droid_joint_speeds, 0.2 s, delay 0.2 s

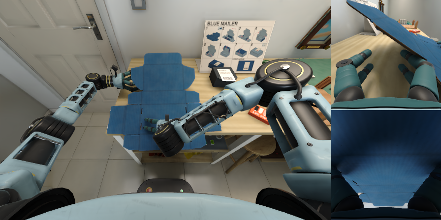R joints 97 14 -113 130 44 -91 32, 392 -5 815, 68 1 -74, -1 100 0, 112, tips 17 -98 109, 19 98 109, -19 93 114, -19 -95 113. L joints 54 32 -44 49 134 -71 0, 631 149 873, 23 -96 -15, -97 -23 0, 60, tips 18 38 131, 19 -38 131, -19 -38 131, -19 38 131. Torso joints 576. Base. Head 0 53. Camera 125 1 1268, 60 0 -80, 0 -100 0

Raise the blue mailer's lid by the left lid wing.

[0.00, 0.00, 0.00, 0.00, 0.00, 0.00, 0.00, 0.00, 0.002, 0.004, 0.007, 0.000, -0.010, 0.007, 0.000, 0.000, 0.000, 0.000, 0.000, 0.000, -0.04, 0.38, -0.02, 0.85, -0.10, 0.00, 0.45, 0.46, 0.000, 0.000, 0.000, 0.000, 0.000, 0.000, 0.000, 0.000, 0.000, 0.000, 0.000, 0.000, -0.001, 0.000, 0.000, 0.00, 0.00, 0.00]
